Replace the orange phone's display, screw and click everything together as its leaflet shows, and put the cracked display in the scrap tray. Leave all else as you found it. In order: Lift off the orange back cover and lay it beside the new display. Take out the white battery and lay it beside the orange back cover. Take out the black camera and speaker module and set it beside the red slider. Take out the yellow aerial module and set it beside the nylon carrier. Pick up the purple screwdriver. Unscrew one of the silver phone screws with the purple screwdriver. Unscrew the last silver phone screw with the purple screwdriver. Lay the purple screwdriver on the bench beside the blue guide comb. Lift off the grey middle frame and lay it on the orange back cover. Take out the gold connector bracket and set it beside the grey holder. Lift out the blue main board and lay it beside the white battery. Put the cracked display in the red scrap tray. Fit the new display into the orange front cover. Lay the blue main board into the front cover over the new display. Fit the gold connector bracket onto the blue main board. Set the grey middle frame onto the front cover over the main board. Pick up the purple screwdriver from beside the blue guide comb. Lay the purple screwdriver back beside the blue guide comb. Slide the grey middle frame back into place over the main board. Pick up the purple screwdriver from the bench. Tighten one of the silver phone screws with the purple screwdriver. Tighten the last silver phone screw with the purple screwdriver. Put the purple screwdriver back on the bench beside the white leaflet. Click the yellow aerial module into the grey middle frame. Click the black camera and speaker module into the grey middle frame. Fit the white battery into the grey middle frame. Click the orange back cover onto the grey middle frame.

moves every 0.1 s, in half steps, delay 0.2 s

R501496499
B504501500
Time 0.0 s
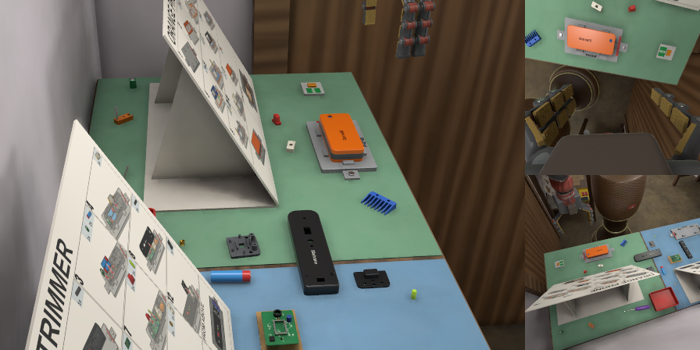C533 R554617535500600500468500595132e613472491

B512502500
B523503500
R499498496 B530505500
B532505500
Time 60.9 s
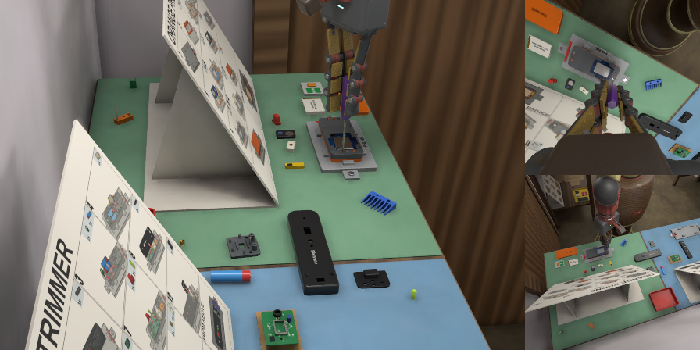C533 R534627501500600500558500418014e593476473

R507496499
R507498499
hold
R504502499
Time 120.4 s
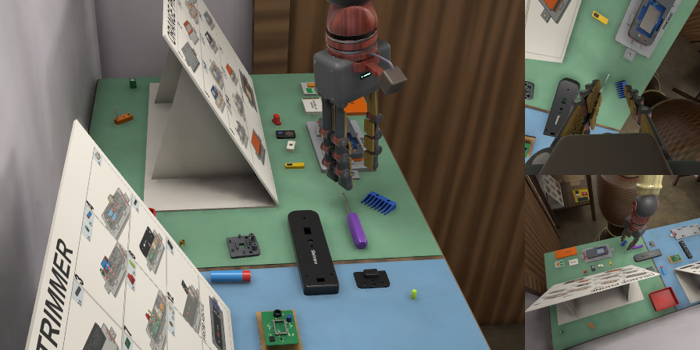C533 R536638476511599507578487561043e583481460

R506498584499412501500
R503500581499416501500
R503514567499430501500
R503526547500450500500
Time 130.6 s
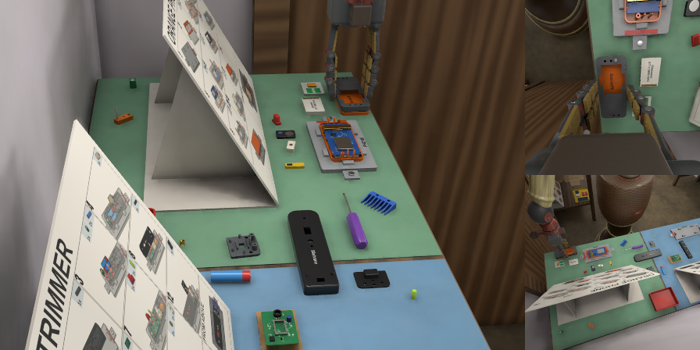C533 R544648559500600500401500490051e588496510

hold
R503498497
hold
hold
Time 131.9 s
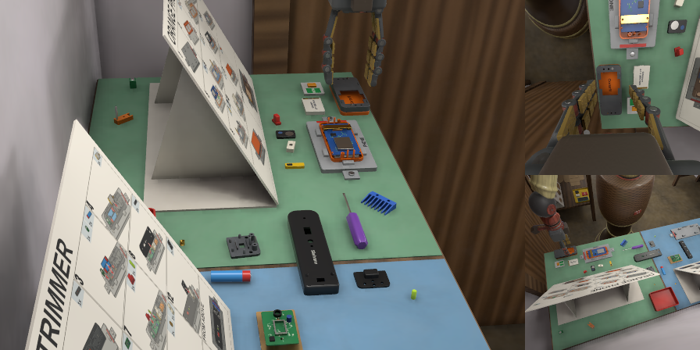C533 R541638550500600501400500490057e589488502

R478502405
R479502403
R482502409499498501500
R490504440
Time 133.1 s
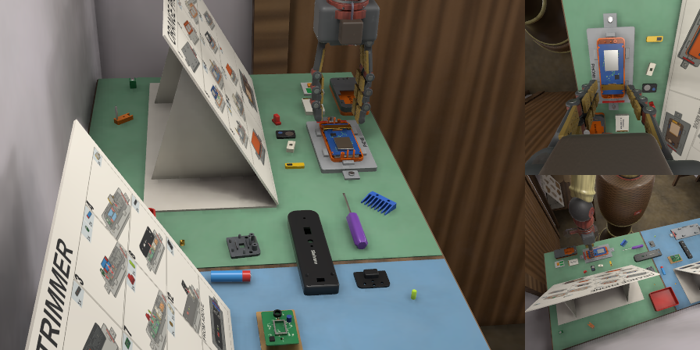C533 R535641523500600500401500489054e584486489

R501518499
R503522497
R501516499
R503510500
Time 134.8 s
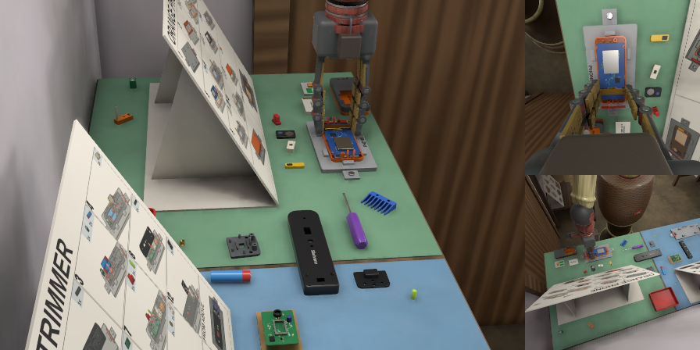C533 R535647523500600500401500489046e582489491

hold
Re486502505
R504498499506500500500
R503498497513500502500
R504498496518500502500
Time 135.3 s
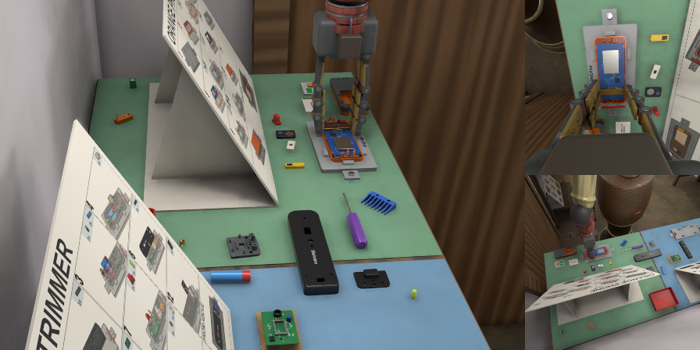C533 R535647523500600501401500489046e581489491

R503498494518500502500
hold
hold
hold
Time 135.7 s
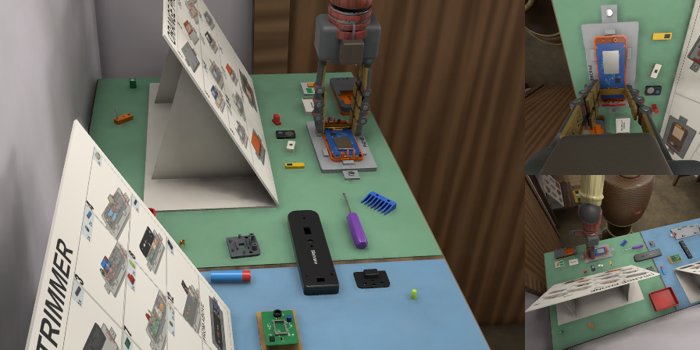C533 R535646522499599511401500490046e581488487

R503494500501500501500
R503484500500500500500
R504472501487500498500
R503464503476500498500
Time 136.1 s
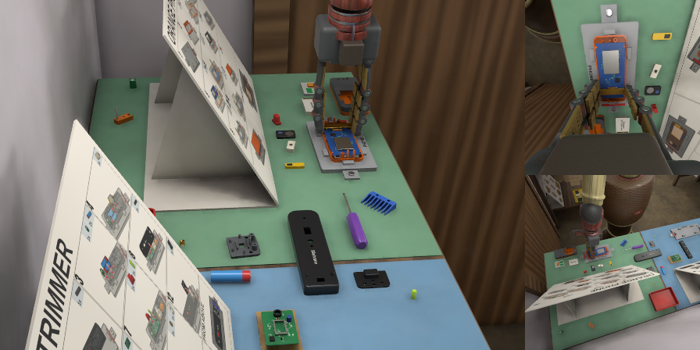C533 R535646522499599512401500490046e582487486

R500474503480500500500
hold
hold
hold
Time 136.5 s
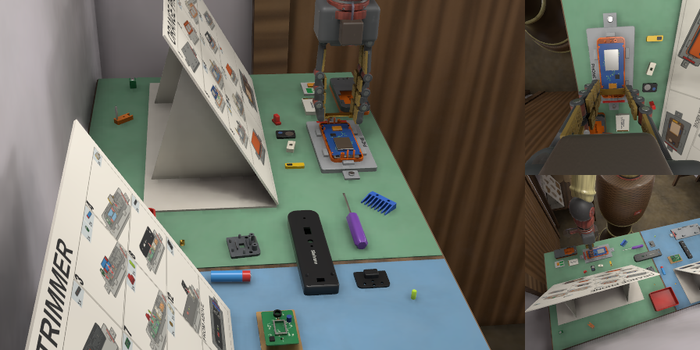C533 R535641523500600500401500490046e584485489

hold
R492482469
R481472435
R472476408
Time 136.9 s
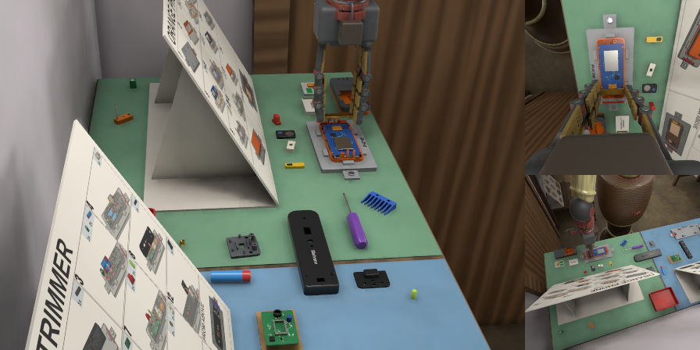C533 R534641521500600500401500490046e584485488

R471490398
R469498396
R471498398
R472506402
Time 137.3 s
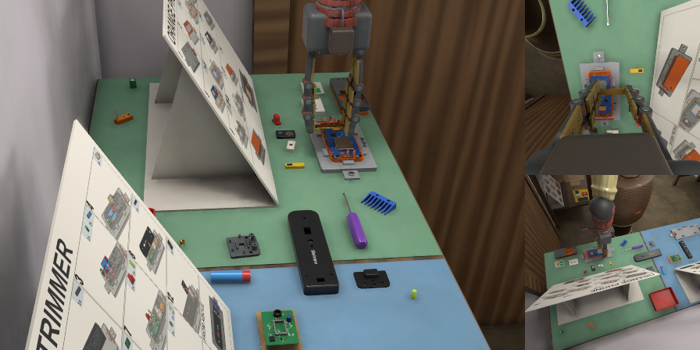C533 R528638501500600501401500490046e581482476

R476518412
R484542443
R493558476
R501552496
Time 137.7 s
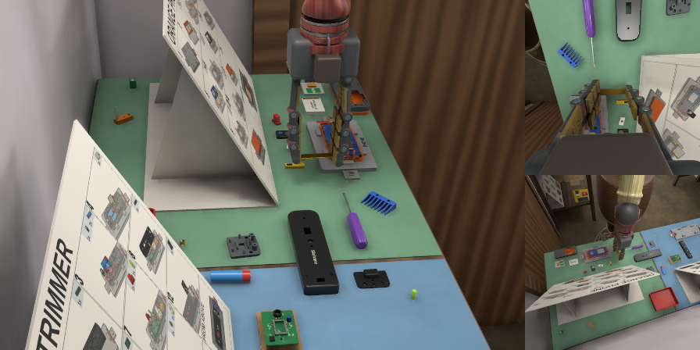C533 R522642484500600501401500489046e576484468

R503528500
R503508500
R504504499500502500510
R503502497500500500508
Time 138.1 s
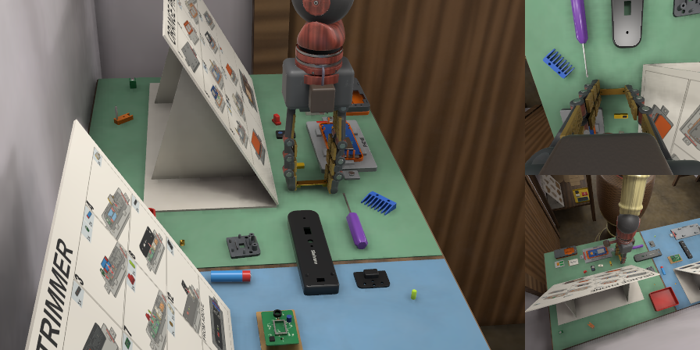C533 R522650484500600500401500490046e572489469

R501500499500500500500
hold
hold
hold
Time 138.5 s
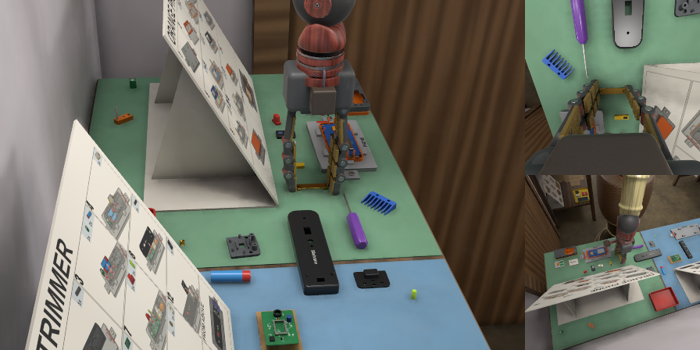C533 R522650484500600500401500490054e571490469

hold
hold
R503470500
R506442503500500500490
R514430526500500500479
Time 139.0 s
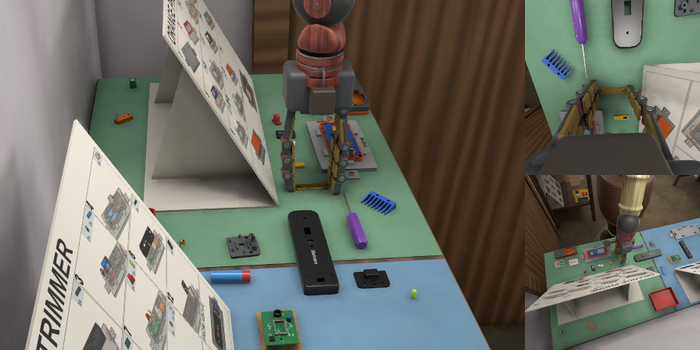C533 R522650484500600500401500490054e571490469

R530446551
R542472579
R549492594
R552506600500498500500
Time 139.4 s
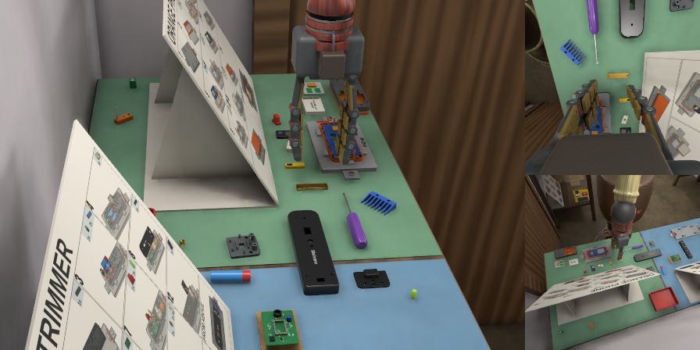C533 R527639493500600500401500490053e580482473

R549506594
R534506559
R515506522
hold
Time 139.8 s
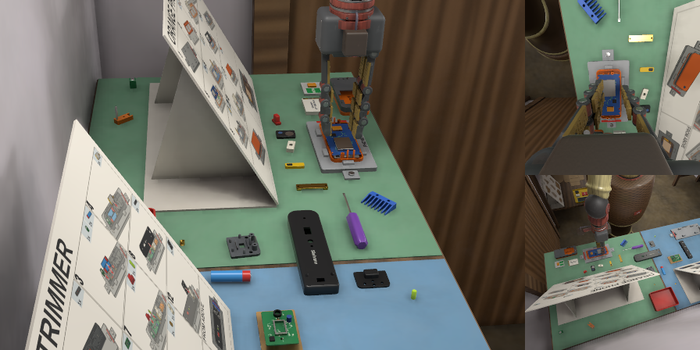C533 R536640511499600499401499489033e585482483

R499500496
hold
hold
hold
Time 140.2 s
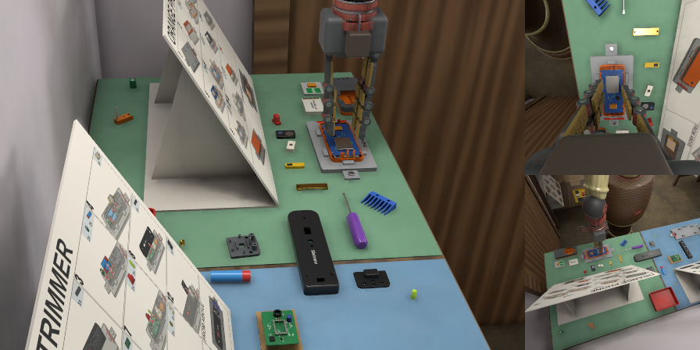C533 R536641511500600500401500489033e584483483

R503506500
R501514499500502500500
R501518499
R501516499
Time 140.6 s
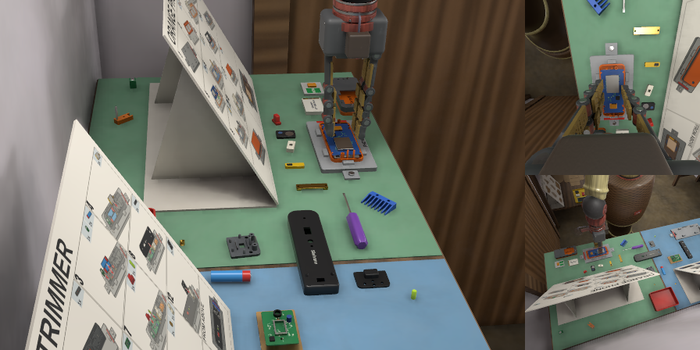C533 R536643511500600500401500489033e583484484

R504512499
R504506499
hold
R501498499
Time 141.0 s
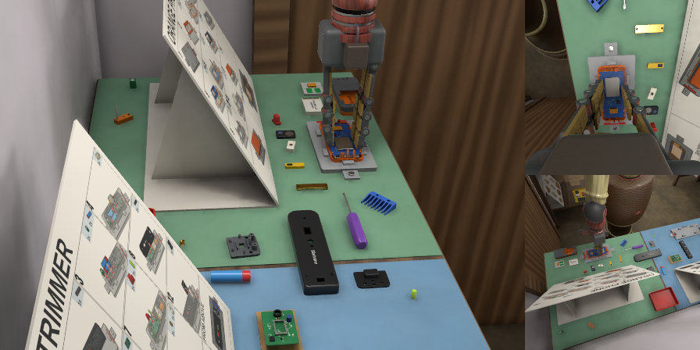C533 R536646511500600500401500490033e581486485

R501498499501500501485
hold
R501498499500500500500
hold
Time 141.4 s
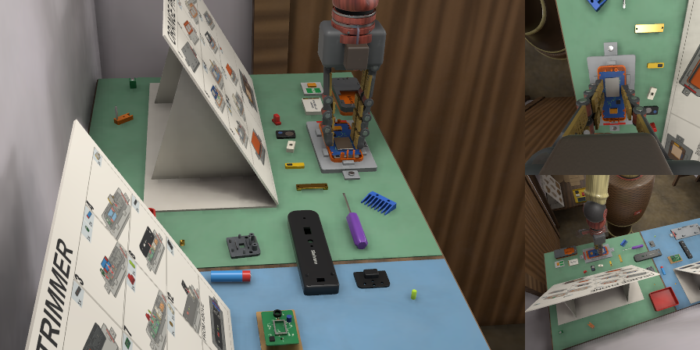C533 R536646511500600500401500490033e581486485

hold
hold
hold
hold
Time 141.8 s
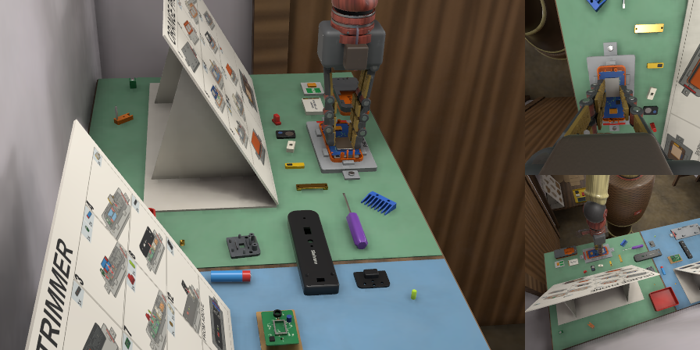C533 R536646511500600500401500490025e581486485

hold
R504496499500500500490
hold
hold
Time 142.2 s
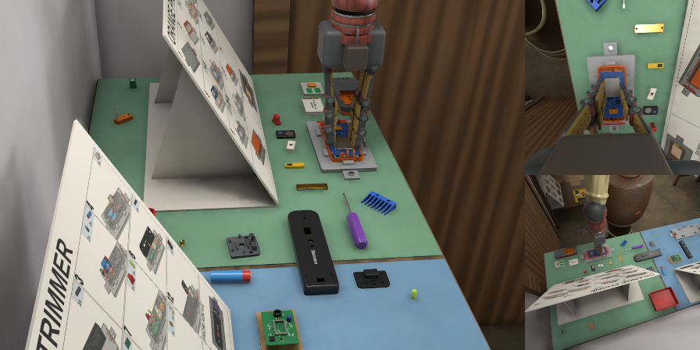C533 R536646511500600500401500490025e581486485

hold
hold
hold
R501488499
R501480499
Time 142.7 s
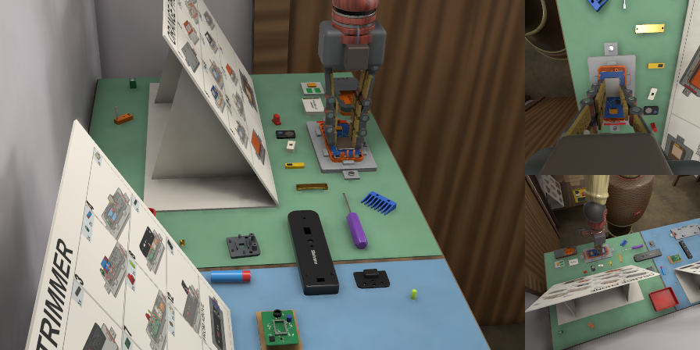C533 R536646511500600500401500490025e581486485

R501470499
R500468506
R478474538
R456484573
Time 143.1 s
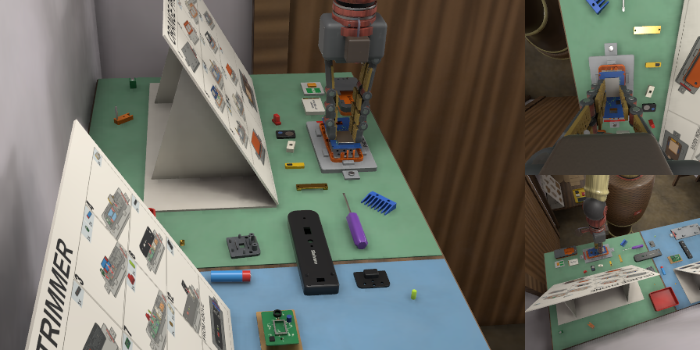C533 R536642511500600500401500490025e584483484

R442490595
R442492598
R443490597
R446490594
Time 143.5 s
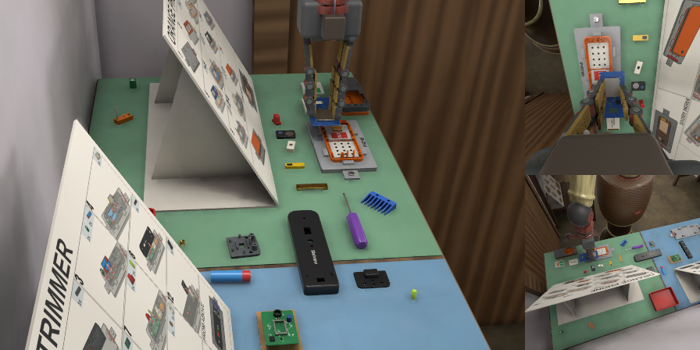C533 R525640529501600499401500490025e580489492

R445494592
R450506584
R468534556
R487556524
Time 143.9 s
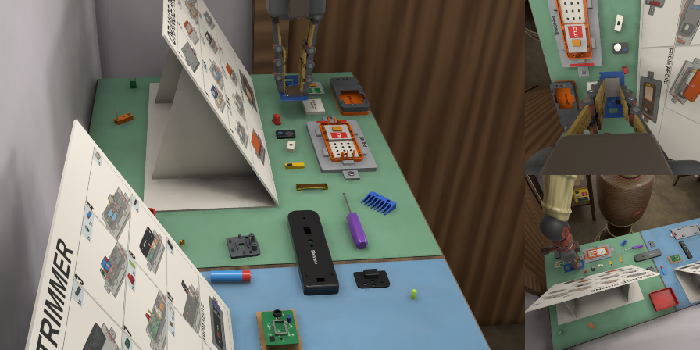C533 R514640547501600499401501490025e575499501

R500552503
R503528497
R503508497
R503504497500500500510
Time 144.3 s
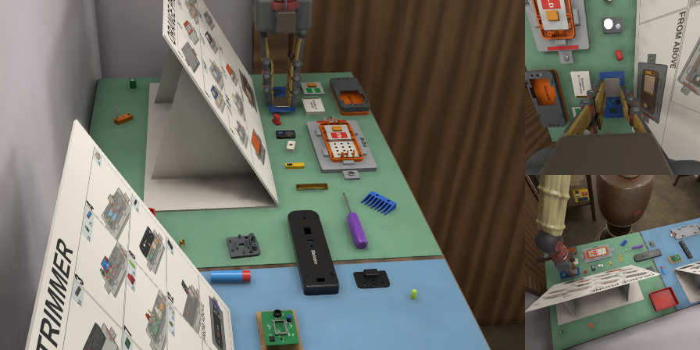C533 R512649551500600500401500490025e572506505

R501502499500500500508
R501498499
hold
hold
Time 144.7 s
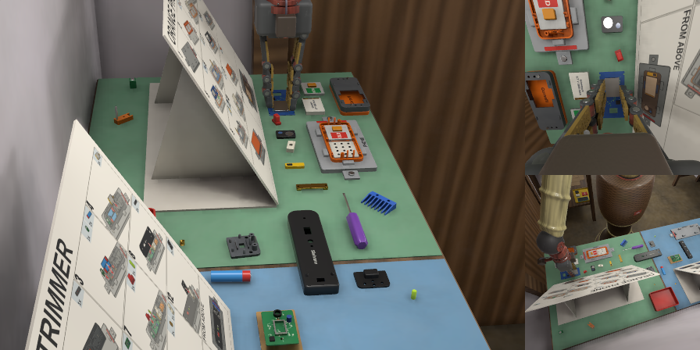C533 R512650551500600500401500490025e571507505

hold
hold
hold
R503470497
R504442496500502500490
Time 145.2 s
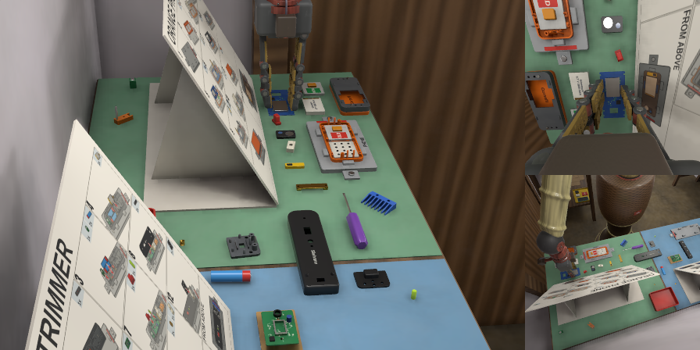C533 R512650551500600500401500490033e571507505

R509430489501518501483
R522446476500538500500
R530470462500558500500
R535490455500570500500
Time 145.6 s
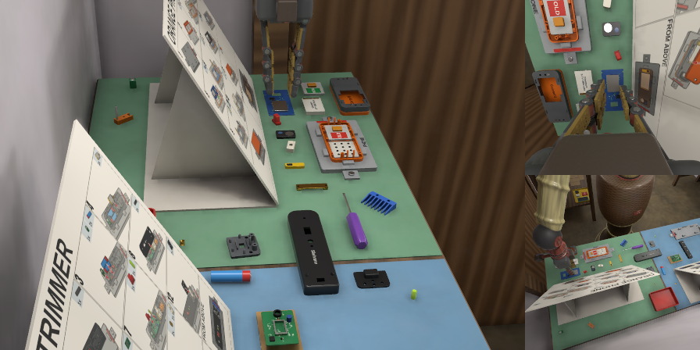C533 R513640549500600500400500498018e575498501

R539502451499578499500
R542502451499580499500
R542500451500580500500
R542502448500580500500
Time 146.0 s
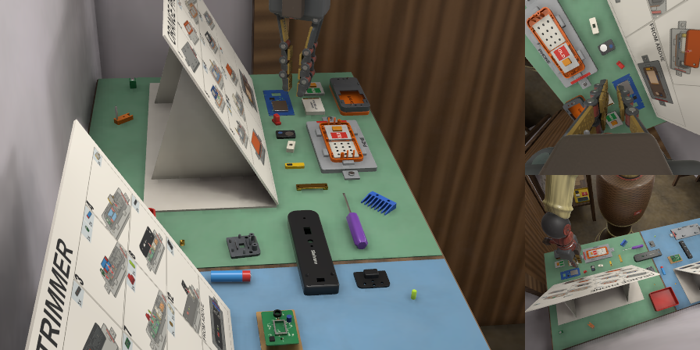C533 R520639540500600500411500546016e579493497

R541502450499580499500
R541502450499580499500
R539500451500580500500
R538502453500574500500
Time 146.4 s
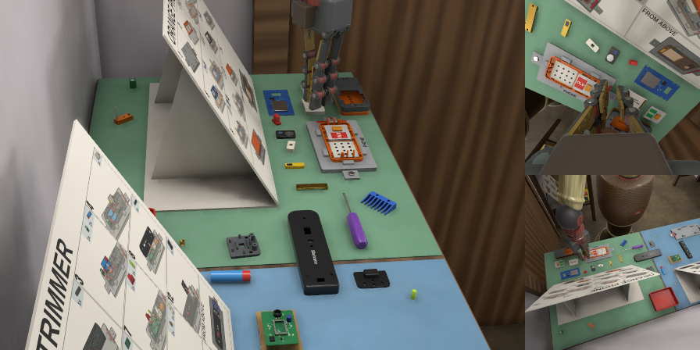C533 R528640530500600500450500586016e582488492

R526504469499548499500
R512506489
R503504500
R503500500500500500500
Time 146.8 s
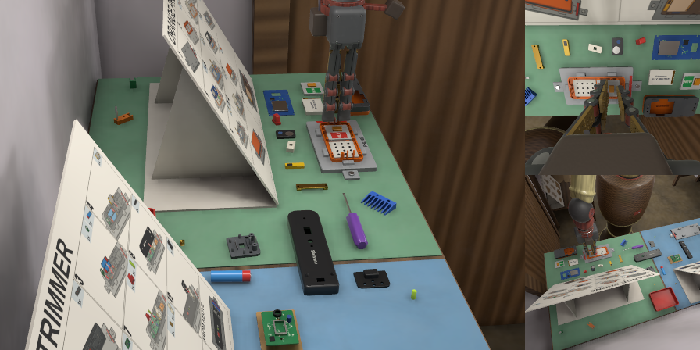C533 R534641523500600500490500599016e583486489

R503496497
R503496497
hold
R501502499500502500500
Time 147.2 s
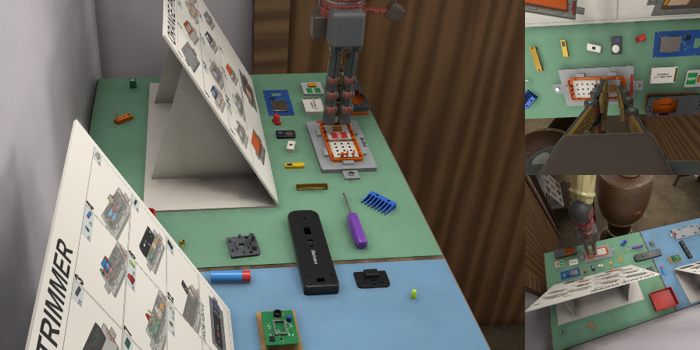C533 R534642523500600500490500600016e583487489

R501510499500504500500
R503516497500506500500
R503518497
R503514497
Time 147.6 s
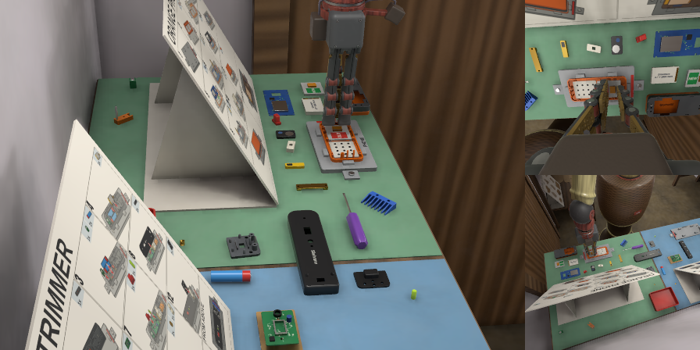C533 R533644523500600500492500600016e582488490

R503508500
R503502500
hold
hold
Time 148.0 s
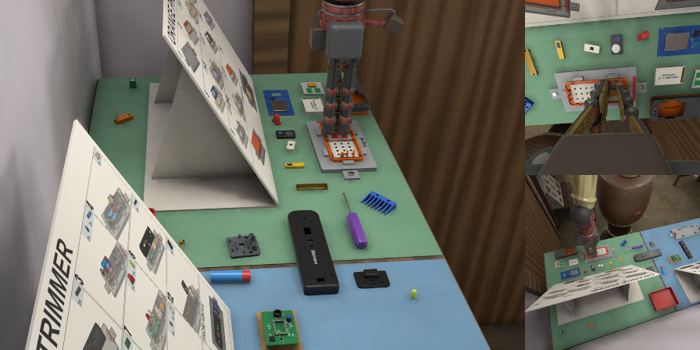C533 R534647523500600500493500600016e581490491

R501498499500500500496
hold
hold
R503498500
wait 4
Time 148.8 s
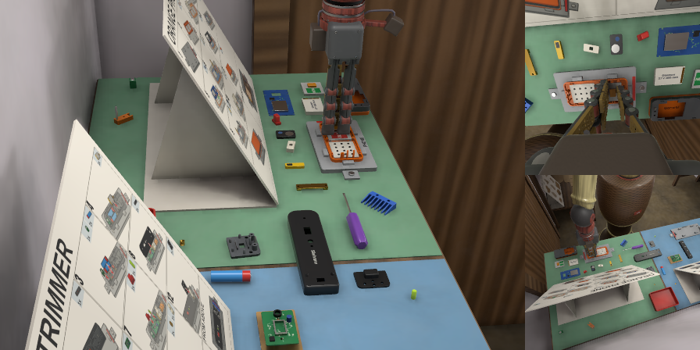C533 R534647523500600500493500600012e581490491

R501496499500500500494
hold
hold
hold
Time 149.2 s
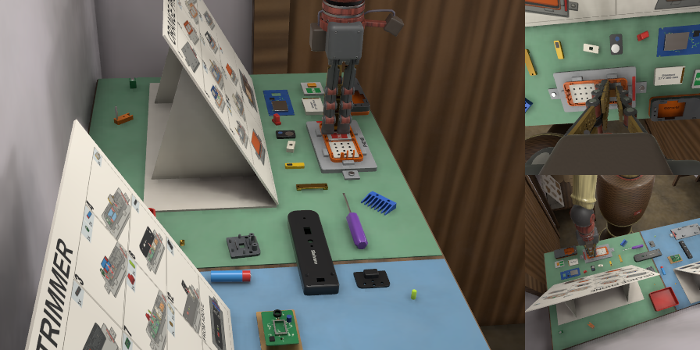C533 R533647523500600500493500600011e581490491

hold
hold
hold
hold
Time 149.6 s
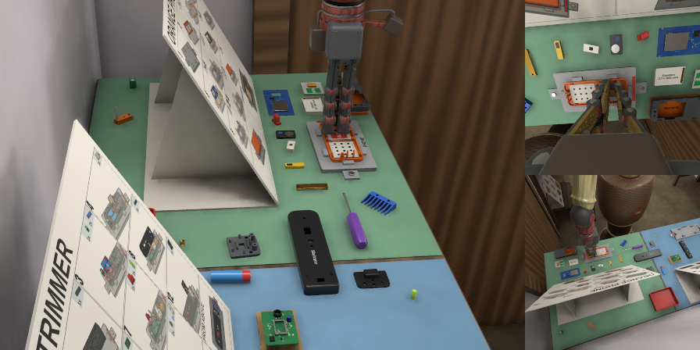C533 R533647523500600500493500600011e581490491

R503490500
R503480500
R501468499
R502462493
R501460463
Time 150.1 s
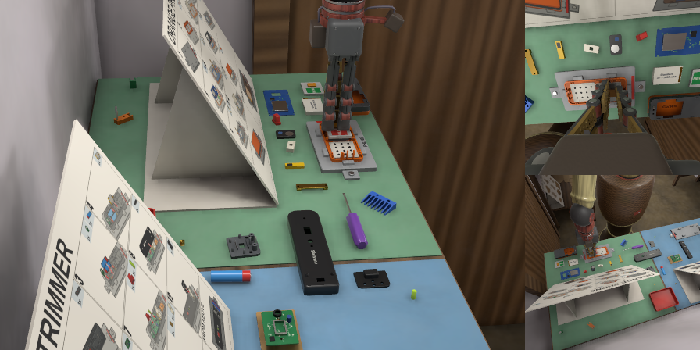C533 R533644523500600500493500600010e582488490

R500464431
R496474404500498500500
R495486394
R496494390
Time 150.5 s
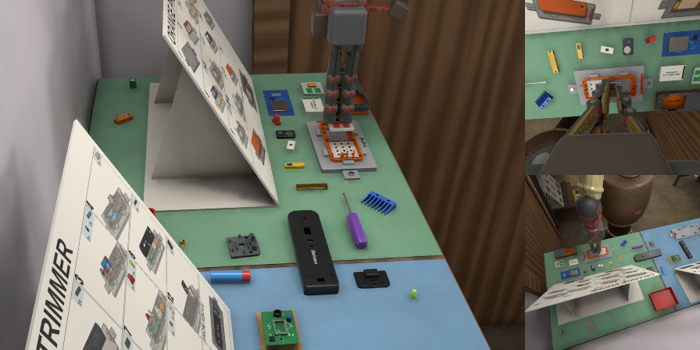C533 R533637511500600501493499600010e585482481

R495494391
R495494391
R496494390
R496494390499498501500
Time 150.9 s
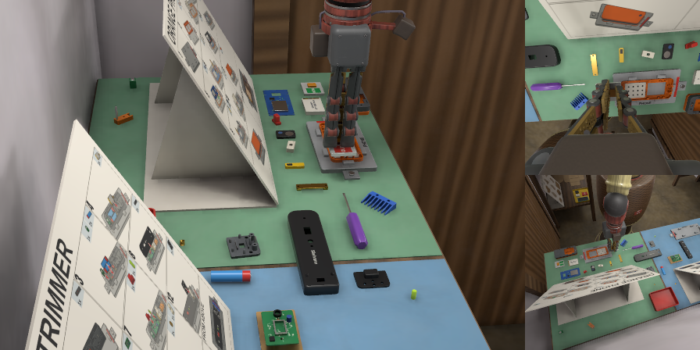C533 R531637489500600501492499600010e584479469

R495492391
R492492391
R486492394497498500500
R467494399
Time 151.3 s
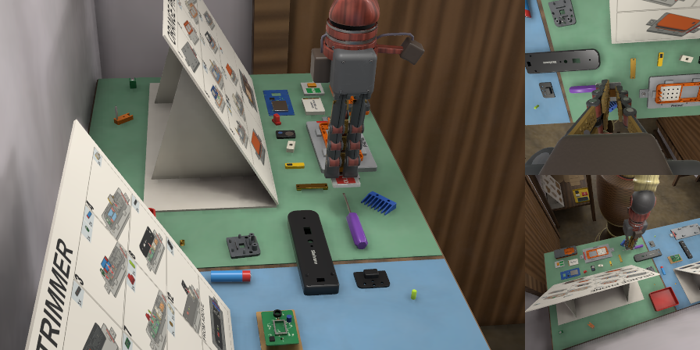C533 R529636467500600501491499600010e584478457

R439496411
R406496437
R385498467
R373498486
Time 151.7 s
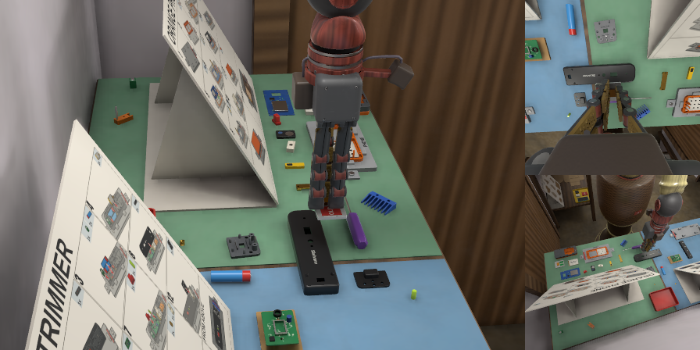C533 R518635449500600501490499600010e578481448

R371500493
R371498493
R373498492
R373498492
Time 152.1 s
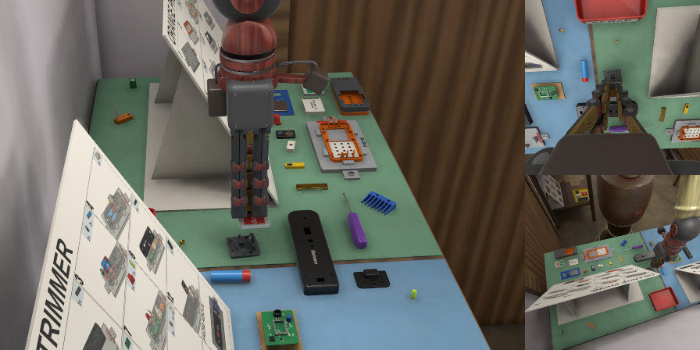C533 R492636447501600500491500600010e565491447

R374498493
R374496493500498503500
R383496494
R425498494
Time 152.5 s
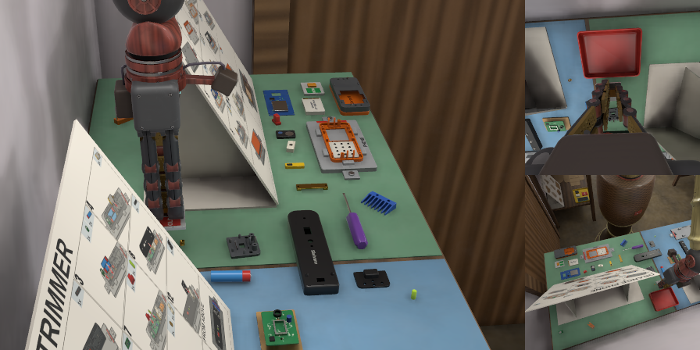C533 R466636445501600500490500600010e552506446

R473498498
hold
R506490500
hold
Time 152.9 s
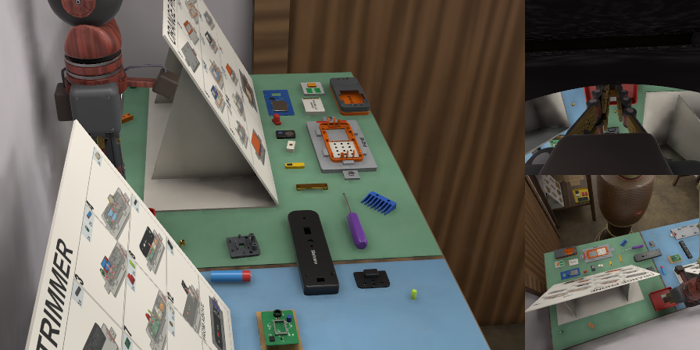C533 R456636445500600500490500599010e547512446

R501512499
R506534500
R510548499
R507548499
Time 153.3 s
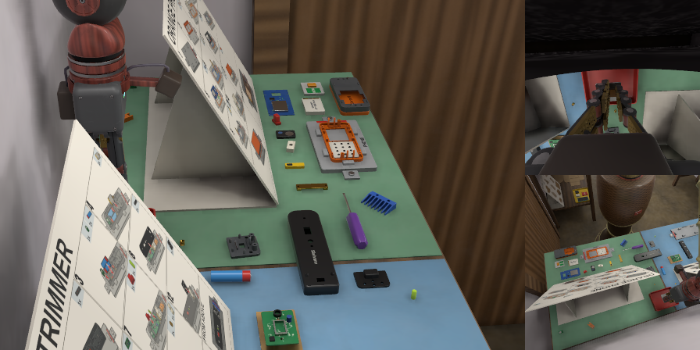C533 R456639445501600500490500599010e546514446

R504538499
R503524500
R503510500
R504504499
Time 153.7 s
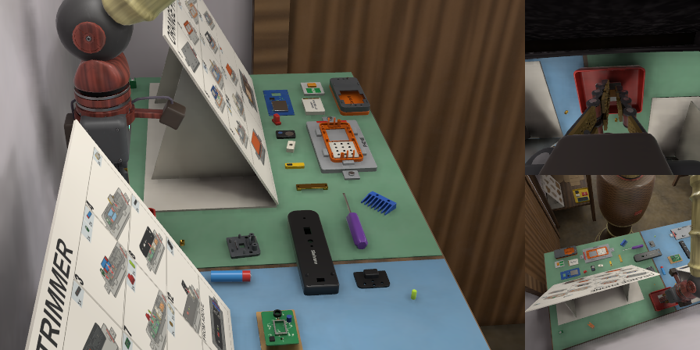C533 R457648445500600500490500599010e544519446

R504502499
hold
hold
R501496499
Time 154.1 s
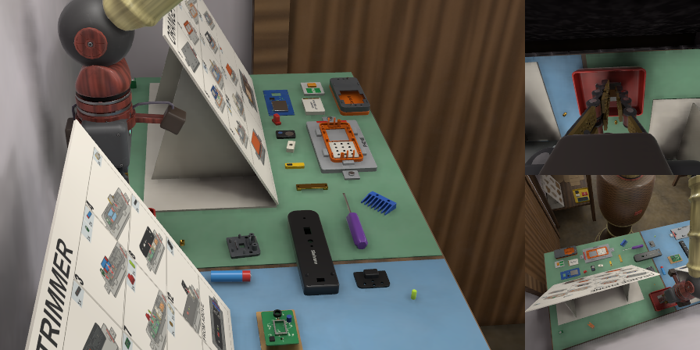C533 R457648445500600500490500599010e544520446

hold
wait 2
R504496499500500500510
R504496499500500500509
hold
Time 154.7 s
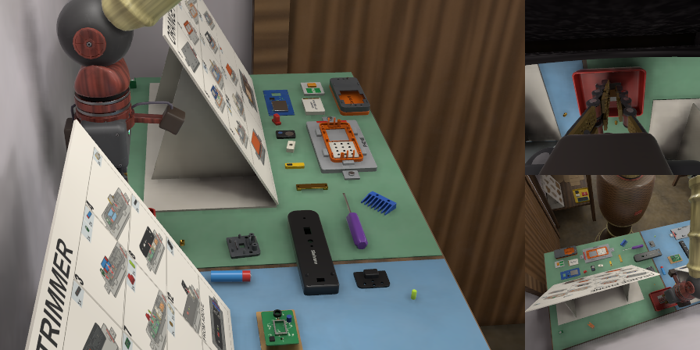C533 R456648445500600500490500599010e544520446

hold
hold
R503498500
hold
